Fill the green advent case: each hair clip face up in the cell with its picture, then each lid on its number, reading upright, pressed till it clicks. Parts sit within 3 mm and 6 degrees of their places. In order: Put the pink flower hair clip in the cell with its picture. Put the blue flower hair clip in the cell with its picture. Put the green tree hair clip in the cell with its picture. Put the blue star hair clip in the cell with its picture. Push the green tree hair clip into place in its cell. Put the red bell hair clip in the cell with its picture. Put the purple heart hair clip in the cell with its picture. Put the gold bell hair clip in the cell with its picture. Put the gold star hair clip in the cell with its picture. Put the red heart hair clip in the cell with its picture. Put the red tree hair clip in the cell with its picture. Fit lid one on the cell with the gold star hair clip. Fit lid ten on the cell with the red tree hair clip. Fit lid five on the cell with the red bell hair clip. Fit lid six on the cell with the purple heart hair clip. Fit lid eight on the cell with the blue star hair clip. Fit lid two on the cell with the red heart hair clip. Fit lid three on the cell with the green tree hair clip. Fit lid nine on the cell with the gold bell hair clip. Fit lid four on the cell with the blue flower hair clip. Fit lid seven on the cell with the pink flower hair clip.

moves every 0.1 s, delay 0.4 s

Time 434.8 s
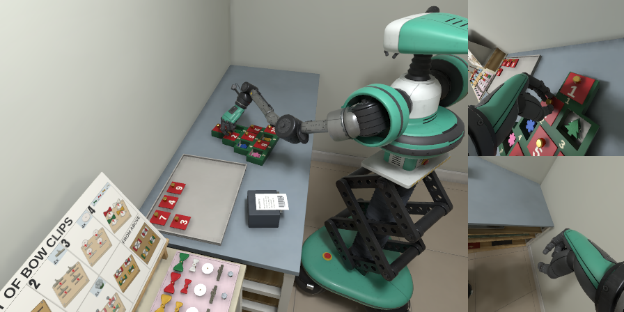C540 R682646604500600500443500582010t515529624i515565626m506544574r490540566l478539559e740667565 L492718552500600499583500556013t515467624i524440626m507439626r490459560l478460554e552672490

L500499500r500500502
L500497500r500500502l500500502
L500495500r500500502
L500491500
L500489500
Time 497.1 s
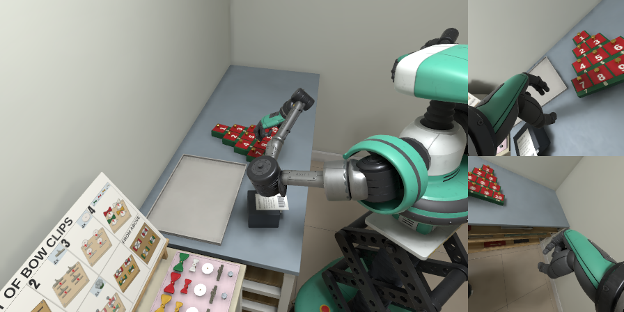C540 R664646537500600500443500582010t515529624i515565626m506544574r490540566l478539559e722667498 L531684493499600497596500472051t515486624i523420625m506421625r490459566l479461559e521659413

hold
hold
hold
hold
hold
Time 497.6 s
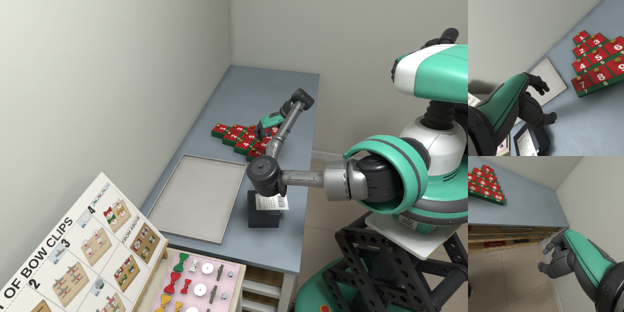C540 R664646537500600500443500582010t515529624i515565626m506544574r490540566l478539559e722667498 L531684493499600496596500472051t515486624i523420625m506421625r490459566l479461559e521659413

done
